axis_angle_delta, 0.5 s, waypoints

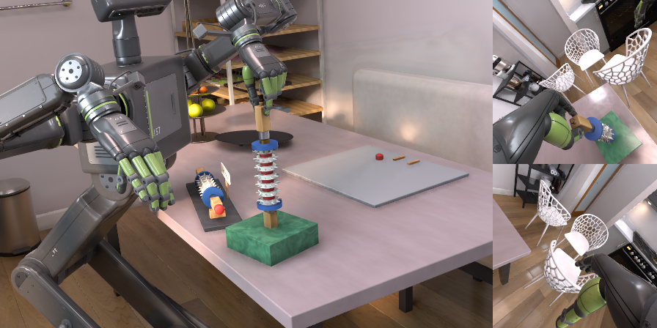R 299 -462 267, 0 0 -100, 94 -35 0, 96, tips 15 -12 123, 21 106 124, 4 106 125, -13 107 122, -28 104 102. L 383 -84 323, -1 0 -100, -81 59 1, 9, tips 15 -30 124, 15 -62 125, 7 -45 63, -10 -43 56, -22 -41 51. Base. Camera 816 -1284 604, -35 89 -30, 93 35 -8

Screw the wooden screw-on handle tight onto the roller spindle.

right position: 0.0 0.0 0.0
left position: 0.0 -0.1 -0.1; rotation: -0.01 0.00 -1.00 59.7; gripper: 0.0; thumb: 0.3 -3.1 -1.3; index: 0.6 3.1 -1.5; middle: 0.0 0.0 0.0; ring: 0.0 0.0 0.0; little: 0.0 0.0 0.0
base: 0.0 0.0 0.0
